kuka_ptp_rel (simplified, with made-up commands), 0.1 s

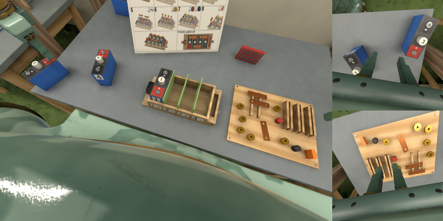R joints 82 80 -71 124 129 -117 81, 370 -371 172, 0 0 -100, -1 100 0, 22. L joints 82 102 -75 114 127 -108 31, 315 519 169, 0 0 -100, 27 96 0, 45. Torso joints 345. Base. Head 19 68. Camera 118 19 498, 36 12 -92, 32 -95 0

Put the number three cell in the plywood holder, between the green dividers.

L: PTP_REL {A1 0.56, A2 0.77, A3 -1.45, A4 -3.88, A5 -1.08, A6 1.58, A7 -6.51}
